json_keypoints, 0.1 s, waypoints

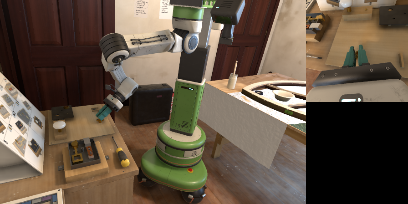R 574 -329 36, 71 -39 -59, -49 -87 0, 13. Base. Camera 1368 221 592, -85 -29 -43, -36 93 8
{"arm": {"points": [488.6, -282.2, 107.1, 581.6, -314.5, 36.5, 565.5, -343.6, 36.4]}, "base": [0.0, 0.0, 0.000]}

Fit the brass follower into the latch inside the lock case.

{"arm": {"points": [489.8, -280.3, 116.4, 579.3, -319.0, 45.7, 569.3, -336.7, 45.6]}, "base": [0.1, -0.3, 0.001]}
